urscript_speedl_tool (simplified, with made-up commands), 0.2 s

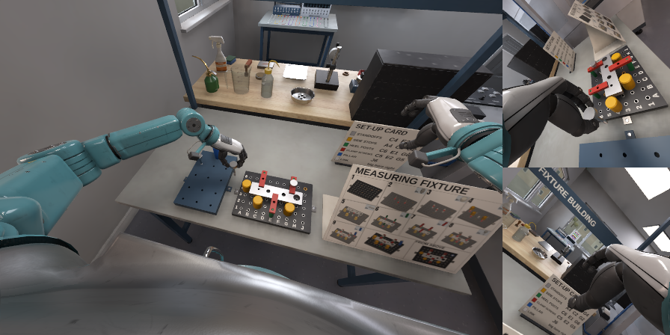R 378 275 321, 14 83 54, 20 -56 80, 65, tips 15 6 125, 24 87 125, 7 87 126. L -66 504 390, -1 100 0, -99 -1 -16, 24, tips 15 -26 124, 24 -65 126, 7 -66 125. Base. Head 14 53. Camera 659, 0 80 60, 100 0 0

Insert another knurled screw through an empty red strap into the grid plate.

right: speedl(in_tool([0.000, 0.000, 0.000, 0.00, 0.00, 0.00]), a=5)
right: rq_move(80)
right: set_thumb([0.000, 0.000, 0.000])
right: set_index([0.000, 0.000, 0.000])
right: set_middle([0.000, 0.000, 0.000])
left: speedl(in_tool([0.161, -0.146, -0.032, 0.01, 0.01, 0.14]), a=5)
left: rq_move(230)
left: set_thumb([0.000, 0.000, 0.000])
left: set_index([0.000, 0.000, 0.000])
left: set_middle([0.000, 0.000, 0.000])
set_base([0.000, 0.000, 0.00])
set_head([0.00, 0.00])
